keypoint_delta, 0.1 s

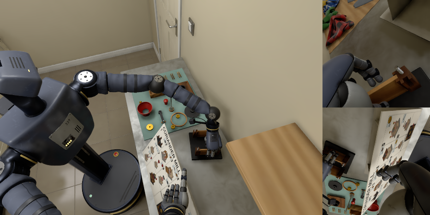R 26 645 146, 17 24 96, -10 97 -23, 96, tips 15 -12 123, 21 106 124, 4 106 125, -13 107 122, -28 104 102. L 187 944 369, -1 100 -2, -4 2 100, 34, tips 15 -22 125, 24 -71 126, 6 -71 125, -10 -40 66, -22 -39 60. Base. Camera 1019, -6 82 57, 100 7 0

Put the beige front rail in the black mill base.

R500500500t500500500r500500500 L500493500500501504501500495t500500500i499500500m500500500r500500500l500500500 B500500500
